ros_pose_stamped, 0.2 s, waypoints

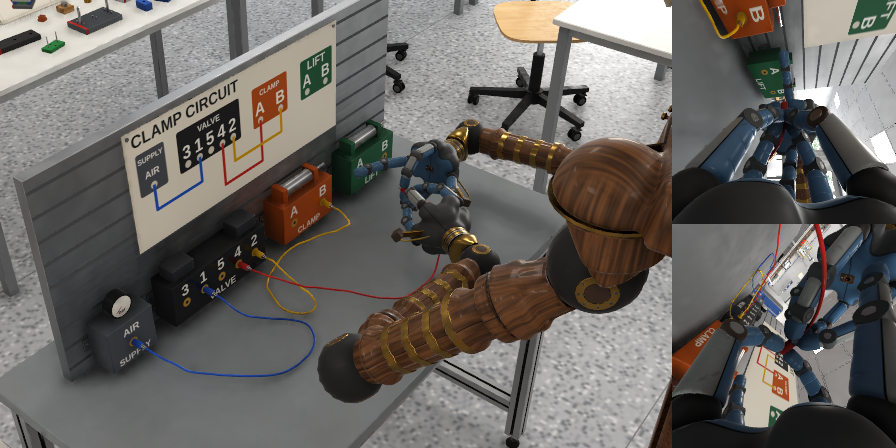R 682 -199 134, -1 100 0, 0 0 100, 7, tips 0 -13 162, 128 0 171, -1 14 163, -116 0 177. L 651 -197 135, 87 -48 -9, 35 48 80, 1, tips 0 9 178, 9 0 179, 0 -12 179, -14 1 179. Base. Camera -217 1160 1286, 50 -62 -61, -78 -63 0
right_pose: {position: {x: 0.6824, y: -0.1988, z: 0.1342}, orientation: {x: 0.002, y: -0.706, z: -0.708, w: 0.005}}
right_gripper: {position: 0.0072}
right_thumb: {thumb_x: 0.0000, thumb_y: -0.0132, thumb_z: 0.1624}
right_index: {index_x: 0.1284, index_y: 0.0005, index_z: 0.1715}
right_middle: {middle_x: -0.0012, middle_y: 0.0136, middle_z: 0.1625}
right_ring: {ring_x: -0.1156, ring_y: 0.0005, ring_z: 0.1771}
left_pose: {position: {x: 0.6506, y: -0.1966, z: 0.1348}, orientation: {x: 0.487, y: 0.553, z: 0.143, w: 0.660}}
left_gripper: {position: 0.0014}
left_thumb: {thumb_x: 0.0000, thumb_y: 0.0093, thumb_z: 0.1782}
left_index: {index_x: 0.0088, index_y: -0.0005, index_z: 0.1790}
left_middle: {middle_x: 0.0001, middle_y: -0.0117, middle_z: 0.1792}
left_ring: {ring_x: -0.0141, ring_y: 0.0012, ring_z: 0.1789}
base: {forward: 0.0000, left: 0.0000, turn_left: 0.000}

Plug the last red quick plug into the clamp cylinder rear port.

right_pose: {position: {x: 0.6819, y: -0.1986, z: 0.1342}, orientation: {x: 0.002, y: -0.706, z: -0.708, w: 0.005}}
right_gripper: {position: 0.0000}
right_thumb: {thumb_x: 0.0000, thumb_y: -0.0086, thumb_z: 0.1593}
right_middle: {middle_x: 0.0008, middle_y: 0.0066, middle_z: 0.1575}
right_ring: {ring_x: -0.1153, ring_y: 0.0005, ring_z: 0.1772}
left_pose: {position: {x: 0.6518, y: -0.1964, z: 0.1348}, orientation: {x: 0.487, y: 0.553, z: 0.143, w: 0.661}}
left_gripper: {position: 0.0006}
left_thumb: {thumb_x: 0.0000, thumb_y: 0.0033, thumb_z: 0.1752}
left_index: {index_x: -0.0012, index_y: -0.0004, index_z: 0.1730}
left_middle: {middle_x: 0.0001, middle_y: -0.0007, middle_z: 0.1732}
left_ring: {ring_x: -0.0045, ring_y: 0.0000, ring_z: 0.1741}
